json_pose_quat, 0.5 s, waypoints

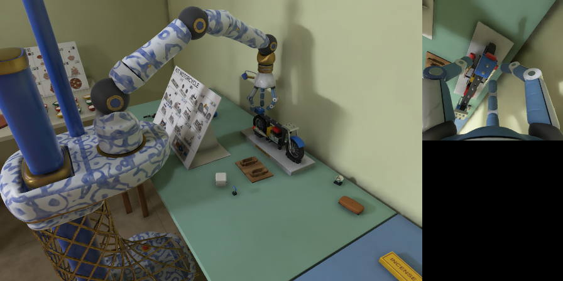R 653 9 146, -1 -2 -100, 100 -5 -1, 50, tips 0 -49 146, 21 13 146, -22 13 146. Base. Camera -48 -833 674, 40 74 -54, 87 -49 -3
{"arm": {"position": [0.653, 0.009, 0.146], "rotation": [0.004, 0.725, 0.689, -0.014], "gripper": 0.050, "thumb": [0.000, -0.049, 0.146], "index": [0.021, 0.013, 0.146], "middle": [-0.022, 0.013, 0.146]}, "base": [0.000, 0.000, 0.000]}

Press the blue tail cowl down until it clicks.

{"arm": {"position": [0.652, 0.009, 0.162], "rotation": [0.001, 0.725, 0.689, -0.017], "gripper": 0.078, "thumb": [0.000, -0.052, 0.146], "index": [0.039, 0.022, 0.147], "middle": [-0.039, 0.022, 0.146]}}
